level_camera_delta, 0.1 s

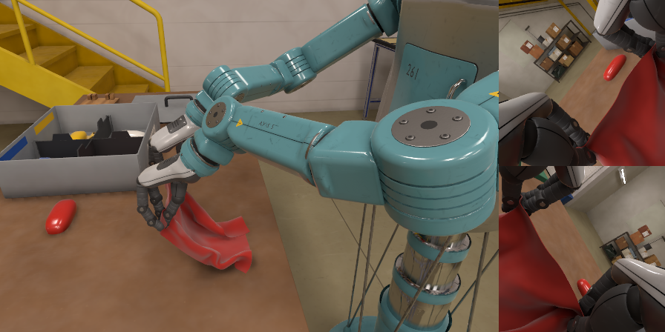R -174 371 645, -19 97 15, -92 -12 -38, 0, tips 13 39 125, 18 50 125, 3 47 125. L -152 371 486, -13 99 -6, 99 13 -10, 0, tips 14 -42 124, 23 -49 125, 3 -46 125. Base. Camera 510, 0 48 88, 100 0 0

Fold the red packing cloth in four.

R479505497500500499501t504521492i502486494m501494497 L479505497500500499500t503481492i497512495m502506497 B500500500
